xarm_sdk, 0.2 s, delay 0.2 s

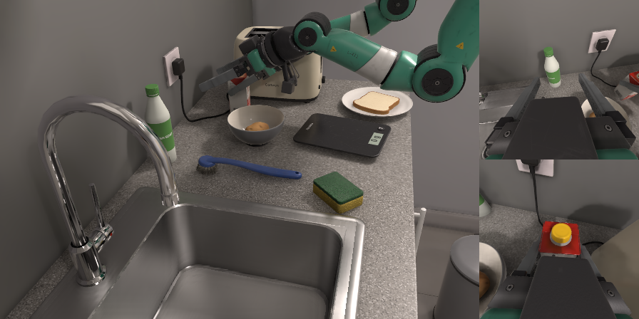R 587 -112 81, 82 12 -56, 15 -99 0, 54. L 535 159 222, 88 -7 -47, -8 -100 0, 80. Base. Camera 193 984 577, 28 -79 -54, -95 -30 -6
right.set_servo_cartesian([587.0, -111.9, 81.4, 179.8, -56.2, 8.6])
right.set_gripper_position(578)
left.set_servo_cartesian([535.1, 158.5, 221.9, -180.0, -62.2, -4.3])
left.set_gripper_position(850)
base.move(0.0, 0.0, 0.0)

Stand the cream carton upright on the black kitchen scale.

right.set_servo_cartesian([581.6, -111.4, 97.4, 179.7, -56.1, 8.7])
right.set_gripper_position(562)
left.set_servo_cartesian([535.0, 158.6, 221.8, -180.0, -62.2, -4.3])
